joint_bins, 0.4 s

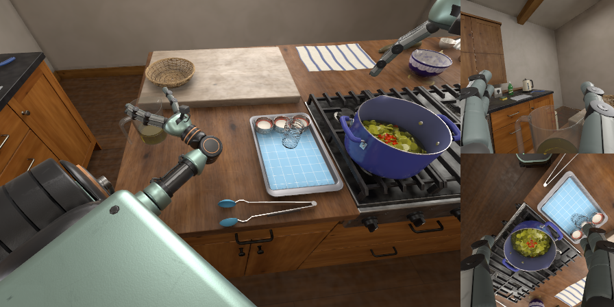R joints 105 -23 10 6 -114 -65, 624 10 410, 0 0 -100, 0 100 0, 126, tips 0 -75 146, 12 74 147, -12 74 147. L joints 0 24 94 91 95 -15, 399 590 223, -8 92 39, 97 15 -16, 126, tips 0 75 145, 12 -74 147, -12 -74 147. Torso joints 807. Camera 114 50 645, 50 40 -77, 63 -78 0

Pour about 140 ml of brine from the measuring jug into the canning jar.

128 128 128 128 128 128 255 128 128 128 128 128 128 128 128 128 137 111 132 194 134 149 255 128 128 128 128 128 128 128 128 128 128
